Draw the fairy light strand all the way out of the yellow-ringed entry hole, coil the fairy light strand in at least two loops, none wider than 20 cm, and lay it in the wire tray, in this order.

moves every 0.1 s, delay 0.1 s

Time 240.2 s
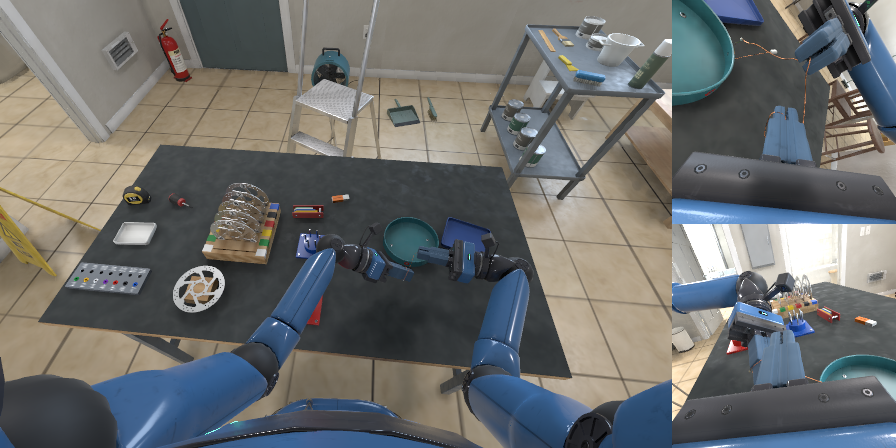C553 R550668351404503526526500596002e567651268 L547683342591541490518441421002e459649277

R505502507 L511483497
R506503506 L512483500
R506503506 L514482504
R505502505 L513484505
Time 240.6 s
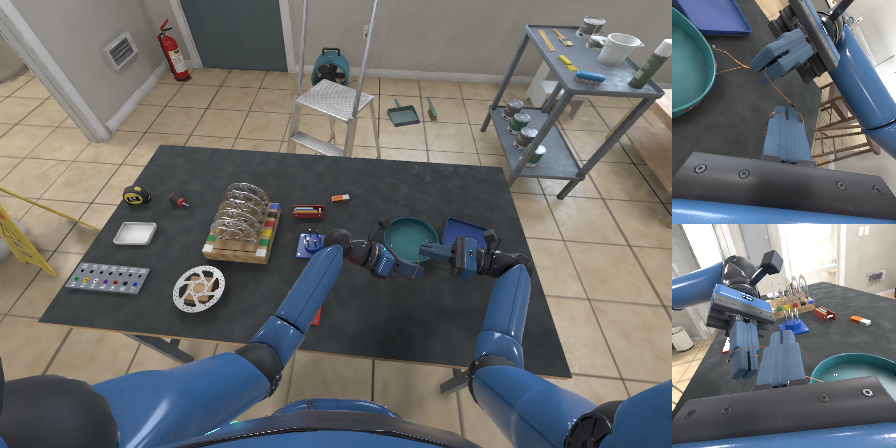C553 R553669355404503526526500596002e569649272 L553675341591541490517441421002e461649277

R503501503 L508491503
hold
hold
L499499499
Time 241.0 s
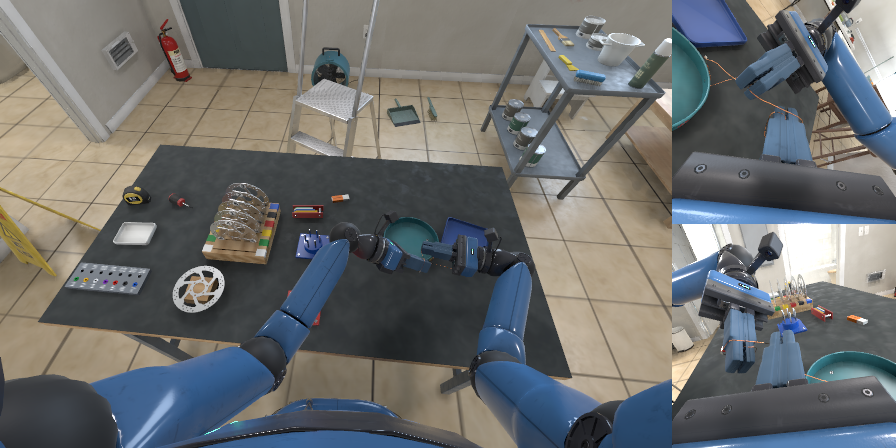C553 R554669356404503526526500597002e570648274 L556671342591541490517441421002e463648279

hold
hold
hold
hold
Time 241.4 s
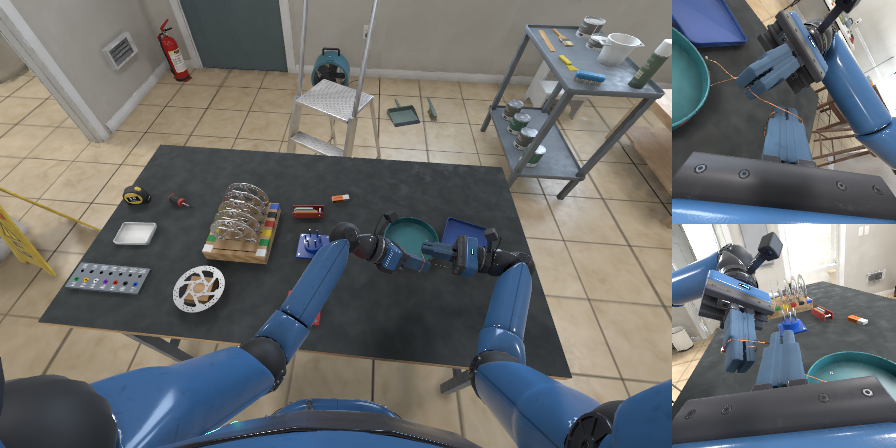C553 R554669356404503526526500597002e570648274 L556671343591540490517441421002e463648279

hold
hold
hold
hold
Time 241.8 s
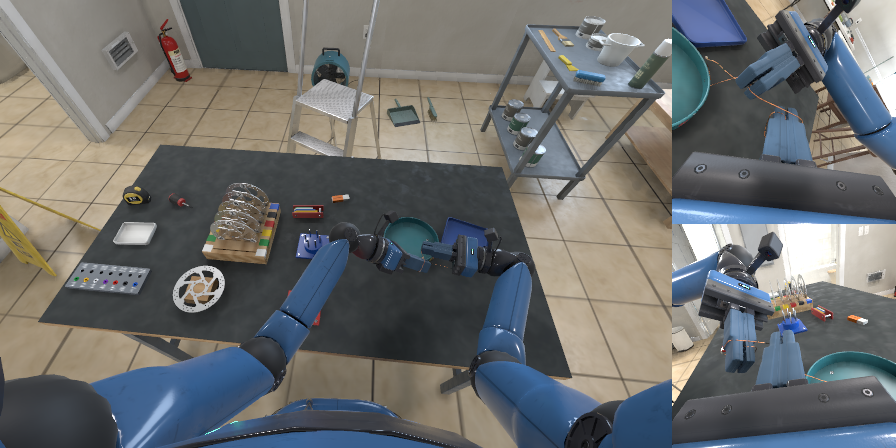C553 R554669356404503526526500597002e570648274 L556671342591540490517441421002e463648279

hold
hold
hold
hold
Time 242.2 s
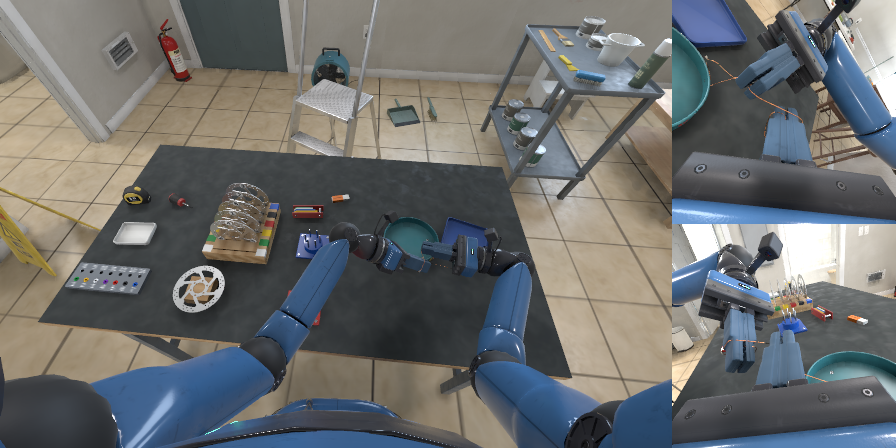C553 R554669356404503526526500597002e570648274 L556671342591540490517441421002e463648279

hold
hold
hold
hold
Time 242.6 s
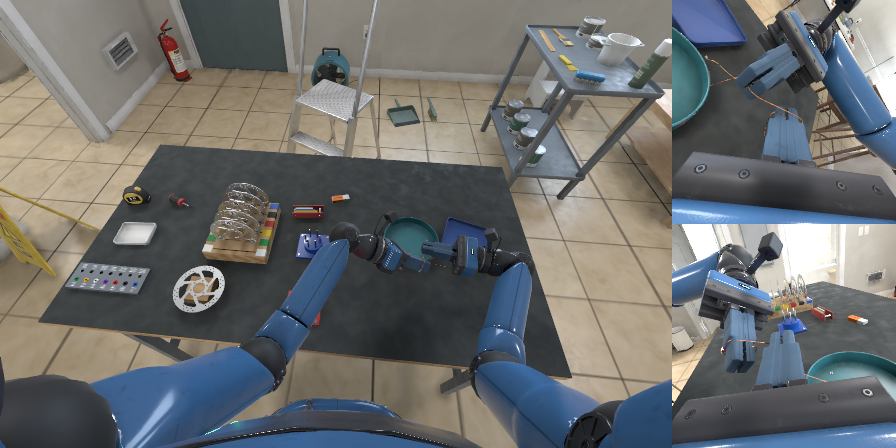C553 R554669356404503526526500597002e570648274 L556671342591540490517441421002e463648279

hold
hold
hold
hold
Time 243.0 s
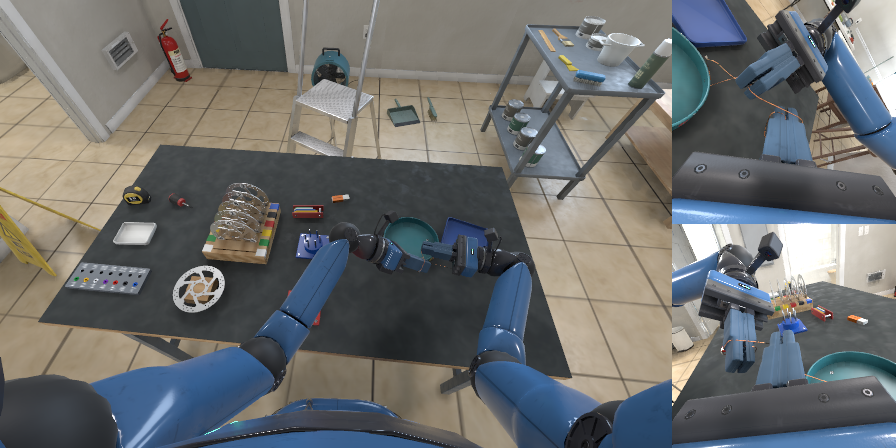C553 R554669356404503526526500597002e570648274 L556671342591540490517441421002e463648279

hold
hold
hold
hold
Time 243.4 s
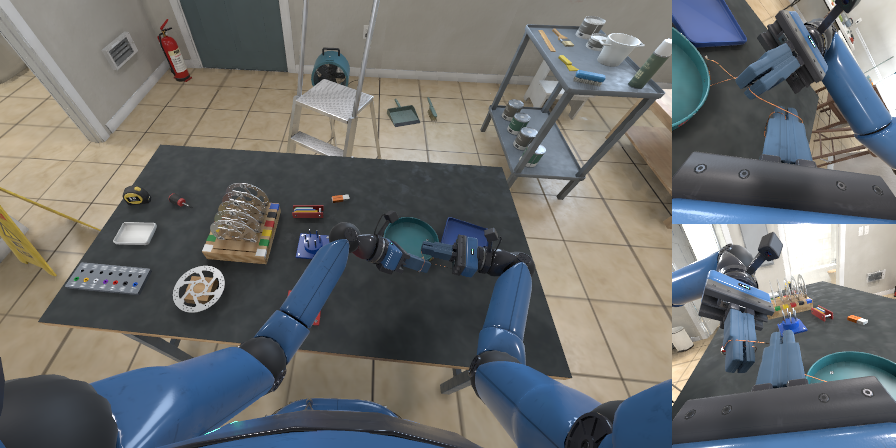C553 R554669356404503526526500597002e570648274 L556671342591540490517441421002e463648279

hold
hold
hold
hold
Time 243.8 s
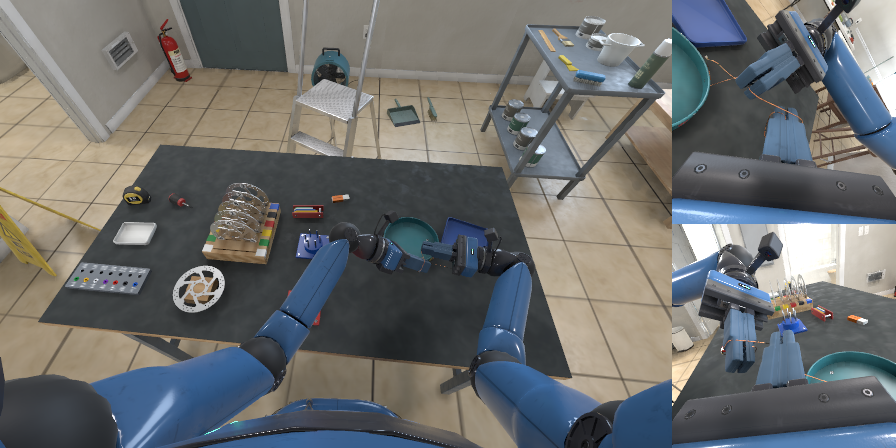C553 R554669356404503526526500597002e570648274 L556671342591540490517441421002e463648279

hold
hold
hold
hold
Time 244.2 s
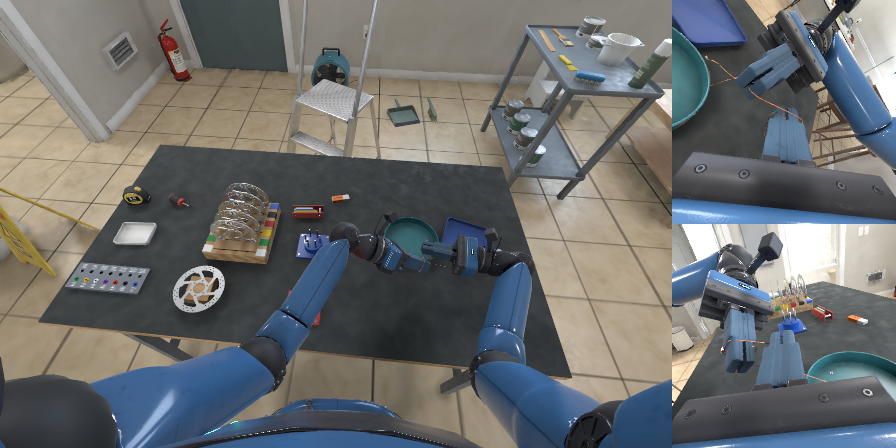C553 R554669356404503526526500597002e570648274 L556671342591540490517441421002e463648279

hold
hold
hold
hold
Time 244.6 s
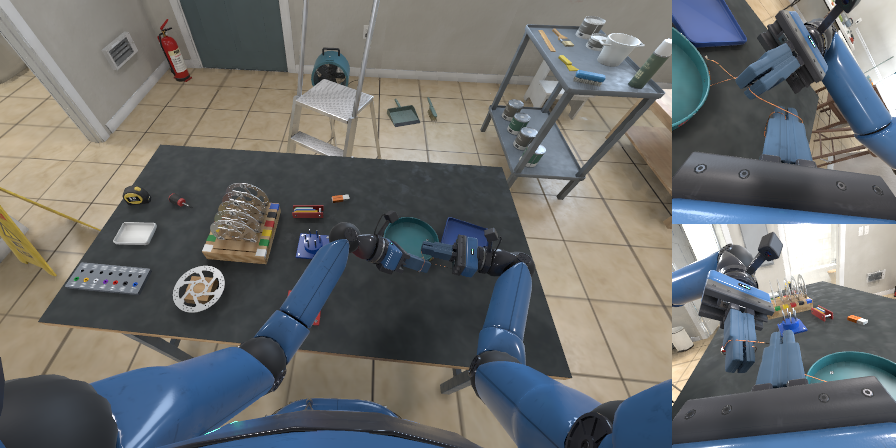C553 R554669356404503526526500597002e570648274 L556671342591540490517441421002e463648279

hold
hold
hold
hold
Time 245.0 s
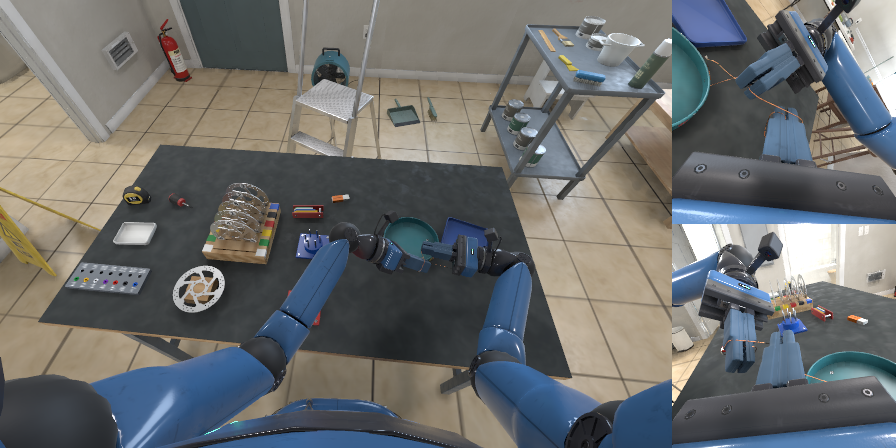C553 R554669356404503526526500597002e570648274 L556671342591540490517441421002e463648279

hold
hold
hold
hold
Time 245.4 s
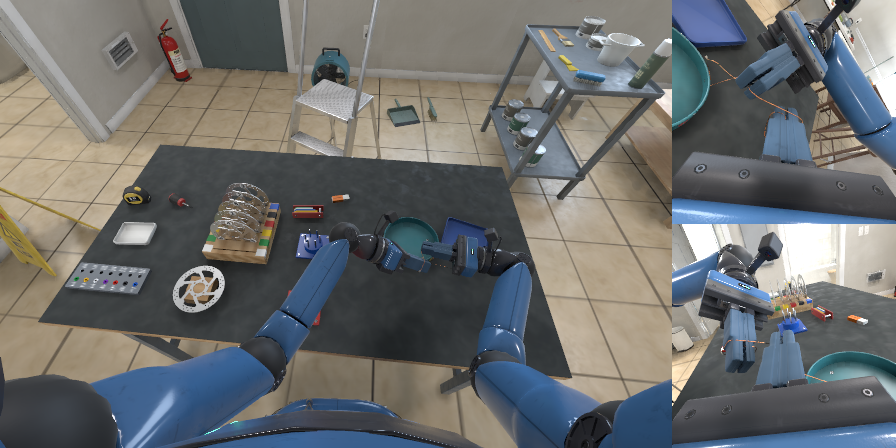C553 R554669356404503526526500597002e570648274 L556671342591540490517441421002e463648279

hold
hold
hold
hold
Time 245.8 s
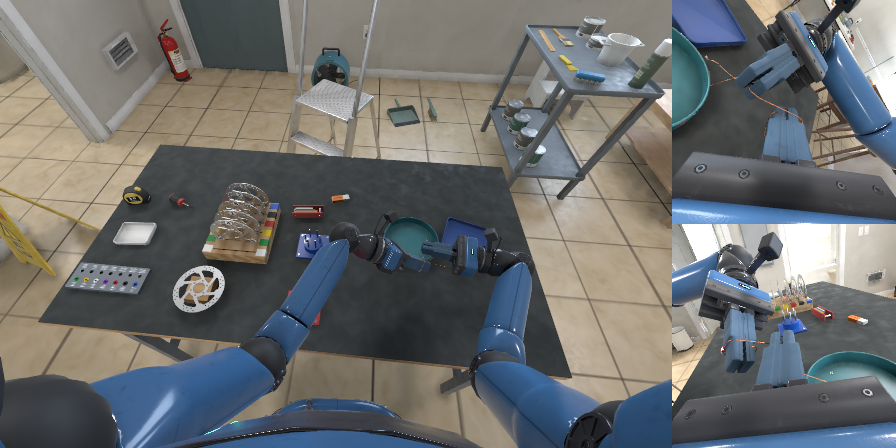C553 R554669356404503526526500597002e570648274 L556671342591540490517441421002e463648279

hold
R500500500500501500516
hold
hold
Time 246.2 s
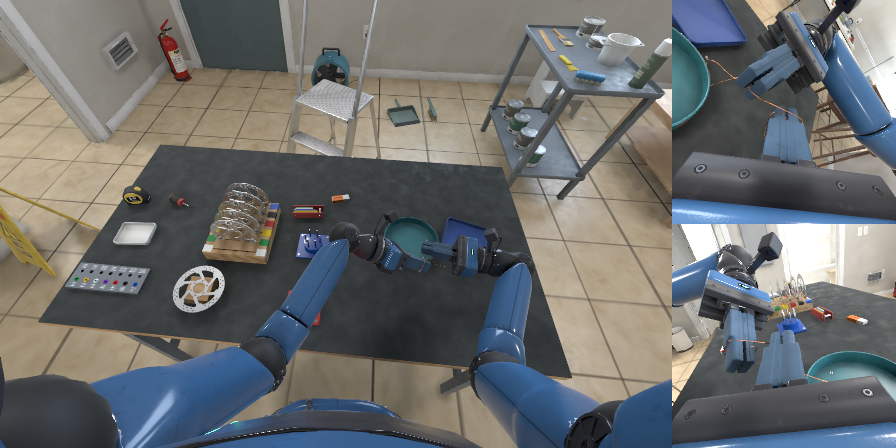C553 R554669356404503527527500596002e570649274 L556671342591540490517441421002e463648279

hold
hold
L500500500
hold
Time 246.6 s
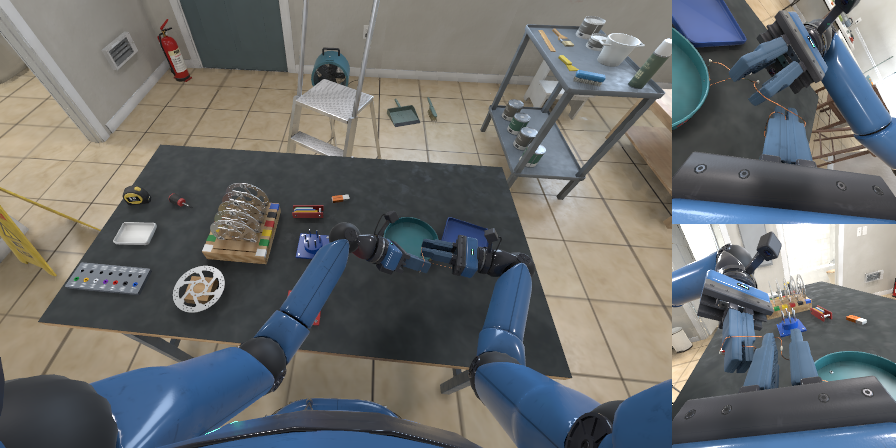C553 R554669356404503527527500596018e570649273 L556671342591540490517441421002e463648279

hold
hold
hold
hold
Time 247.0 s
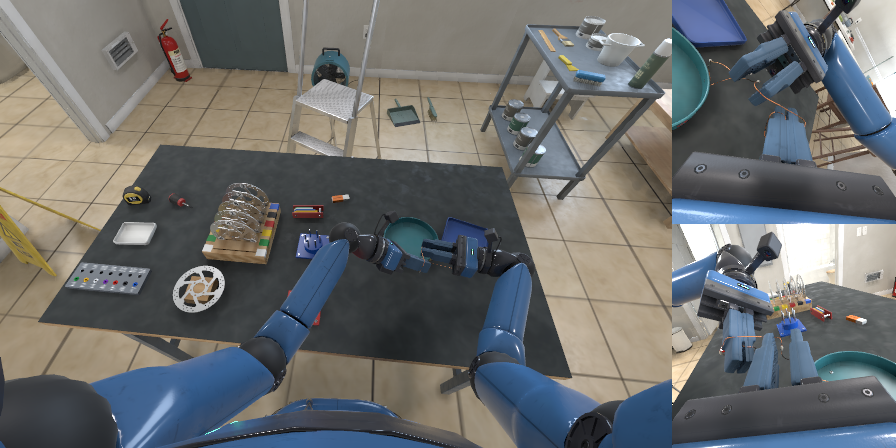C553 R554669356404503527527500596018e570649273 L556671342591540490517441421002e463648279

R509497498
R522492494
R530492495500500497500
R532496500498501493500
